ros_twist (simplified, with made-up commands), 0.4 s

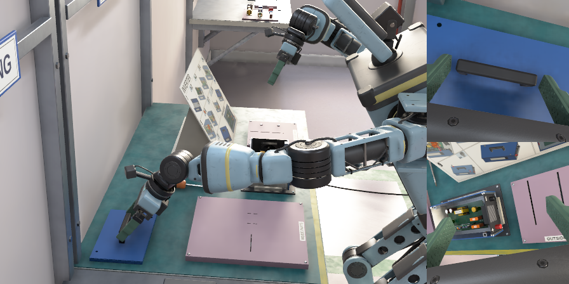R 433 -216 210, 42 34 -84, 0 -93 -37, 110. L 782 404 26, 60 0 -80, 0 -100 0, 106. Base. Camera 482 1750 877, 6 -91 -41, -100 -8 3

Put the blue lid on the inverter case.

right_twist: {linear: {x: 0.000, y: 0.000, z: 0.000}, angular: {x: 0.00, y: 0.00, z: 0.00}}
right_gripper: {position: 0.110}
left_twist: {linear: {x: 0.014, y: -0.001, z: -0.020}, angular: {x: 0.00, y: 0.00, z: 0.00}}
left_gripper: {position: 0.106}
cmd_vel: {linear: {x: 0.000, y: 0.000}, angular: {z: 0.000}}
